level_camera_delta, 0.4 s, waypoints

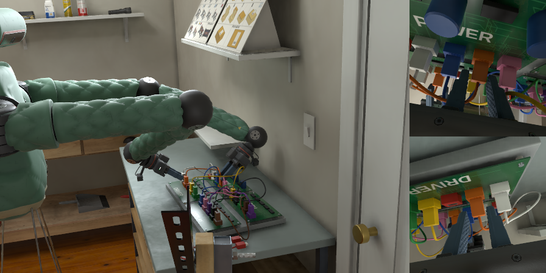R -138 665 1753, 76 60 25, -31 1 95, 26. L 34 670 1728, -69 69 -22, 31 0 -95, 26. Base. Camera 745, -1 28 96, 100 5 0

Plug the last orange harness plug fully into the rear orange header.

R471377489487500541500 L508414503511494481500
